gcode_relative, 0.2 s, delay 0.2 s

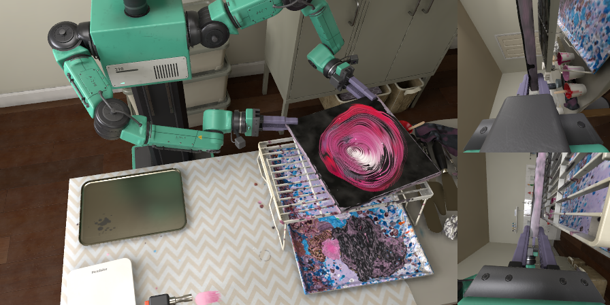R 325 394 173, 22 98 0, -1 0 -100, 17. L 275 650 173, 91 41 -1, -1 0 -100, 17. Camera 1003 90 1038, -57 10 -81, 17 98 -1

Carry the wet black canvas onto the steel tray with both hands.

T1 G91 G1 X-0.6 Y-6.2 Z0.3 A0.0 B0.0 C0.0 S0.1
T2 G91 G1 X0.3 Y-6.4 Z0.5 A0.0 B0.0 C0.0 S0.3
